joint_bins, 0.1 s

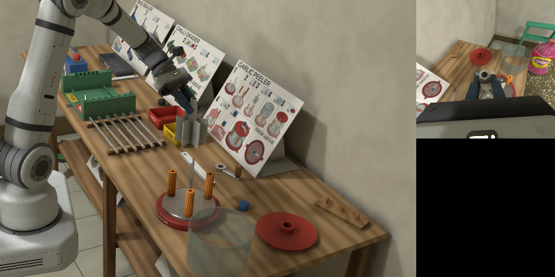R joints -39 16 112 -58 69 -58, 526 147 305, 47 -64 -61, -80 -60 2, 23. Torso joints 498. Camera 57 -1136 933, 34 82 -47, 94 -33 9

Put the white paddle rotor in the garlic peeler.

131 126 133 125 127 127 0 128
